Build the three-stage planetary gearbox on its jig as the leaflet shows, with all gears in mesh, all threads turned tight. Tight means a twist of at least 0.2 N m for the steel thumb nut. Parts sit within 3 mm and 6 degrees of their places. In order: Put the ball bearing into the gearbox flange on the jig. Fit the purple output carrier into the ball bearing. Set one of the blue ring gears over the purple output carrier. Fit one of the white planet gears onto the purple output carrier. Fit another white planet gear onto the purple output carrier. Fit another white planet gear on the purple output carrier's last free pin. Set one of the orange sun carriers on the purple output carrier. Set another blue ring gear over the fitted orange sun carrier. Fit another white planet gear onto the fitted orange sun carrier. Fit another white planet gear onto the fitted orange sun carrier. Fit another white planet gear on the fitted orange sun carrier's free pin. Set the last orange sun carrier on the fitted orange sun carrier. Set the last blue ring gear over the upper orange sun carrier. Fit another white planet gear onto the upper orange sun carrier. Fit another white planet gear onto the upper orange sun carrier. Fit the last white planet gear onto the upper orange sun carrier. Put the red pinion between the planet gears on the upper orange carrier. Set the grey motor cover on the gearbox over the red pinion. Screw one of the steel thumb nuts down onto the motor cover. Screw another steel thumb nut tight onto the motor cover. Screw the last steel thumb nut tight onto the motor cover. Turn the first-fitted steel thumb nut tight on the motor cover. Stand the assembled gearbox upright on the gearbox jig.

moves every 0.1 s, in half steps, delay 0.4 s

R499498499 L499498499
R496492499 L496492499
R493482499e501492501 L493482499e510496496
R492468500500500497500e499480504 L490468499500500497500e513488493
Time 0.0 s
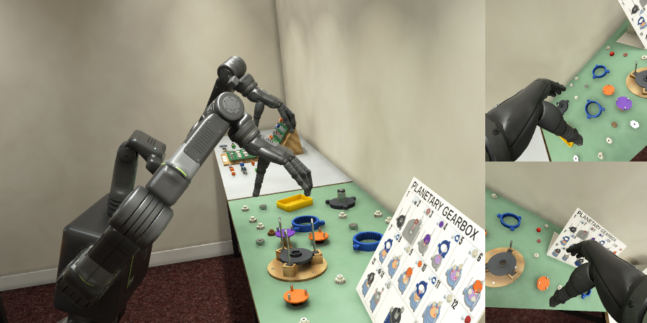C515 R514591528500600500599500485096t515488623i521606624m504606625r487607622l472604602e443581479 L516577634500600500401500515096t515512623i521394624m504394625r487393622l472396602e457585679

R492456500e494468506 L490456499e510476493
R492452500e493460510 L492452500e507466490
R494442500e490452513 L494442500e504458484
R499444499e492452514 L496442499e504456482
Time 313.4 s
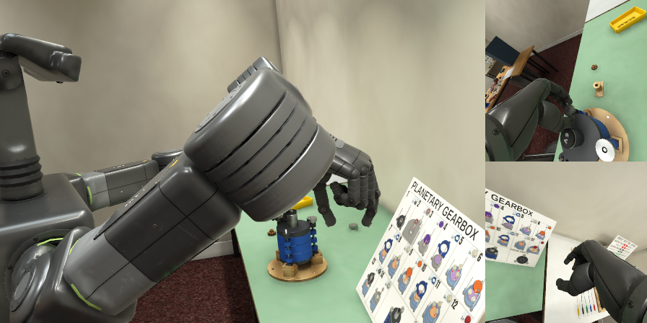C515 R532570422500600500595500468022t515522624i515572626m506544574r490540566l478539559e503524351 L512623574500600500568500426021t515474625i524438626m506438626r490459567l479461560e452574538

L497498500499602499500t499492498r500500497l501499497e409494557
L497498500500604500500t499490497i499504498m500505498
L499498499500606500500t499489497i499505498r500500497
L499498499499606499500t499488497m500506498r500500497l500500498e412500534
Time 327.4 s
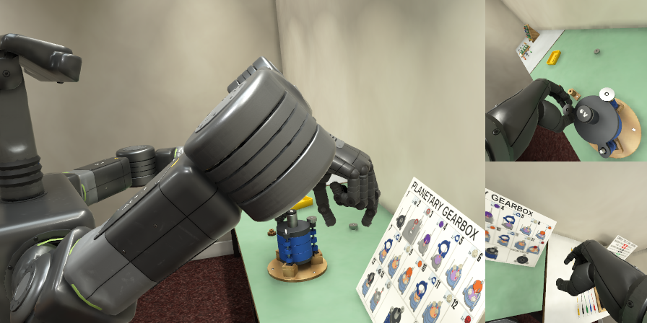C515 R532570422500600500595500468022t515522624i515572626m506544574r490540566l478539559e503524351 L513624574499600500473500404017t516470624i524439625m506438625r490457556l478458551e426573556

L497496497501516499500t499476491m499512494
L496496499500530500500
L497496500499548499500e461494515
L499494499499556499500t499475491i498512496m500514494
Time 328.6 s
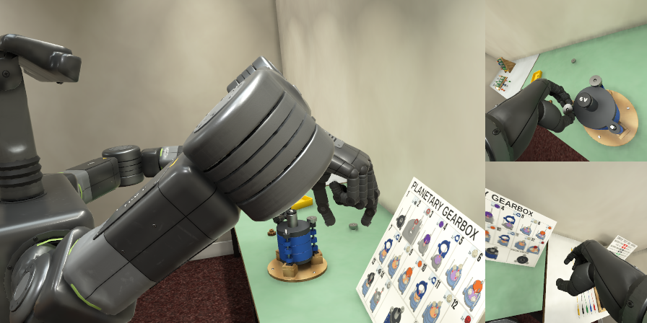C515 R532570422500600500595500468022t515522624i515572626m506544574r490540566l478539559e503524351 L513624574500600500437500422017t516471624i524439625m507437625r490457556l478458551e418573559

hold
hold
L499494499
hold
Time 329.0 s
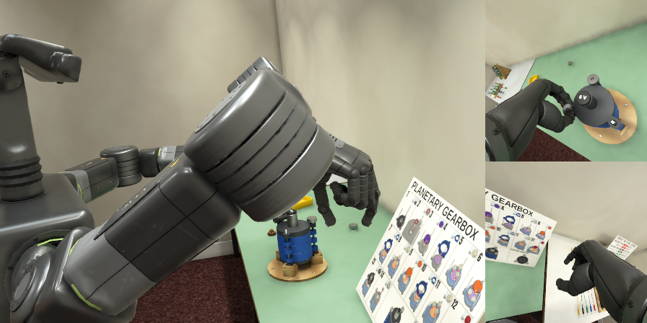C515 R533570422500600500595500468022t515522624i515572626m506544574r490540566l478539559e503524351 L513624573499600500429500430017t516471624i524439625m507437625r490457556l478458551e416573560

L499494499500512497500t499475490i498511496
L499494499499530499500
L497494497500534500500
L499494499
hold
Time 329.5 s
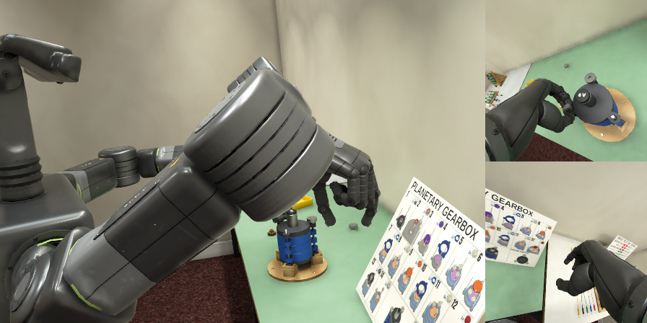C515 R532570422500600500595500468022t515522624i515572626m506544574r490540566l478539559e503524351 L513624573499600500425500434017t516471624i524439625m507437625r490457556l478458551e415574560

Lt499474490i497512495m499514493
hold
L499494499500504500500
L499494499500520500500t499473489i498513495
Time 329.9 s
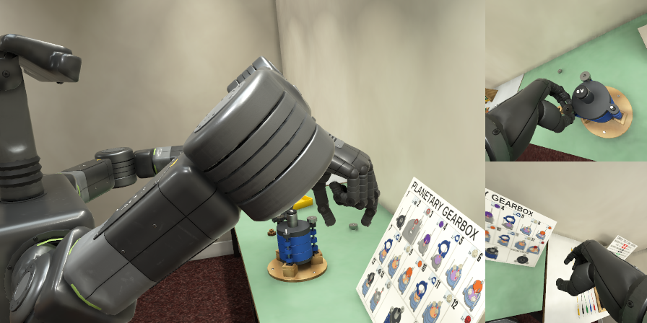C515 R532570422500600500595500468022t515522624i515572626m506544574r490540566l478539559e503524351 L512624573500600500415500448017t516470624i524439625m507437625r490457556l478458551e412574561

L499494499500536500500t500472488m500515493
L499494499501530499500t500471488
hold
Lt499471488
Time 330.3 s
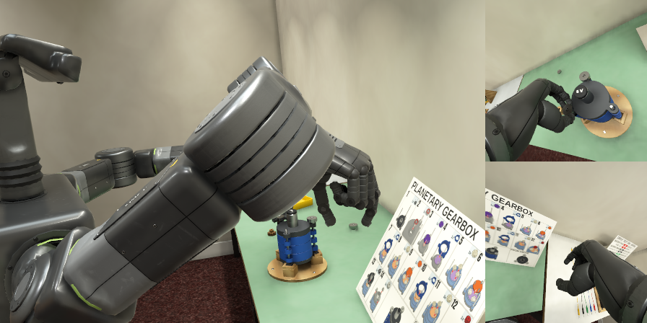C515 R532570422500600500595500468022t515522624i515572626m506544574r490540566l478539559e503524351 L513624573500600500413500450017t516470624i524439625m506438625r490457556l478458551e412574561

hold
Lt498472489m498514494
L497496497500510500500
L497496497500530500500t498473490i497512496
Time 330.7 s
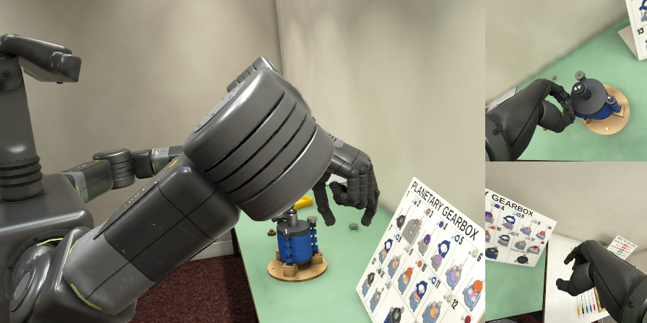C515 R532570422500600500595500468022t515522624i515572626m506544574r490540566l478539559e503524351 L513624574500600501407500464017t517470624i524439625m507438625r490457556l478458551e411575561

L499496499500534500500e500498500
hold
Lt498475490
L499494499500502500500t497475490m501513494
